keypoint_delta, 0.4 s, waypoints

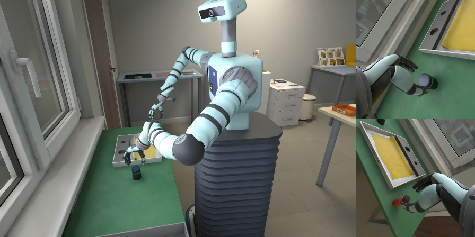R -155 537 1272, 0 100 0, -84 0 -53, 44, tips 12 11 104, 18 67 105, 3 68 105. L -210 561 805, 0 100 0, 96 0 -27, 53, tips 13 -7 104, 18 -72 105, 3 -73 105. Base. Camera 643, -1 40 92, 100 3 0

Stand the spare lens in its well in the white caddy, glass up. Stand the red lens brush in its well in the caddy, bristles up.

R500500500504500503497500498t500500500i500500500m500500500 L498500498503500499494500501t500500500i500500500m500500500 B500500500
